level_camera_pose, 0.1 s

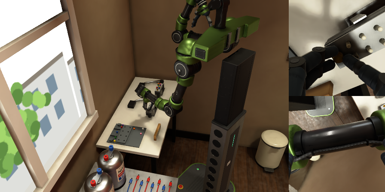R 372 635 1704, 0 100 0, -71 0 71, 126, tips 0 -75 146, 12 74 147, -12 74 147. L -32 1306 1653, -2 100 -2, 79 3 61, 8, tips 0 17 144, 12 -7 146, -12 -9 146. Base. Camera 2261, -3 58 82, 100 5 0
R593659676500600500429500571126t500500500i500500500m500500500 L492826663498600498579503561008t500500500i500500500m500500500 B500500500

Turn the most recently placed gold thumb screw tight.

L492826663499600497529503596010t500501500i500499500
